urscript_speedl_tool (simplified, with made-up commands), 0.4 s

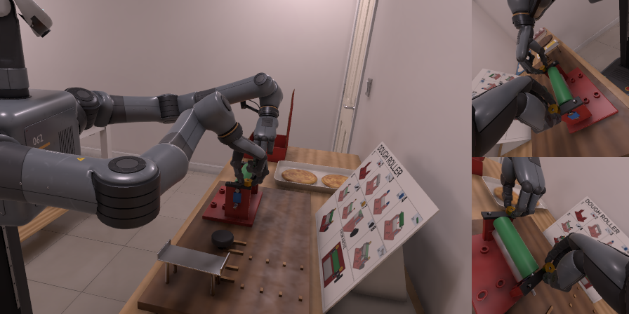R 56 354 823, 0 100 1, 97 0 24, 16, tips 14 30 123, 25 63 124, 6 62 123, -13 42 57. L 98 353 993, 0 100 0, 11 0 99, 14, tips 22 -30 123, 25 -65 125, 6 -57 123, -13 -42 57. Camera 509, 2 33 94, 100 -7 0

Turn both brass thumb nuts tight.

right: speedl(in_tool([-0.001, 0.000, 0.000, -0.01, 0.00, 0.66]), a=5)
right: rq_move(252)
right: set_thumb([0.000, 0.000, 0.000])
right: set_index([0.000, 0.000, 0.000])
right: set_middle([0.000, 0.000, 0.000])
right: set_ring([0.000, 0.000, 0.000])
left: speedl(in_tool([-0.002, -0.002, -0.001, 0.00, -0.01, 0.66]), a=5)
left: rq_move(255)
left: set_thumb([0.000, 0.011, 0.006])
left: set_index([0.001, -0.009, 0.004])
left: set_middle([0.000, -0.009, 0.004])
left: set_ring([0.000, -0.003, -0.002])
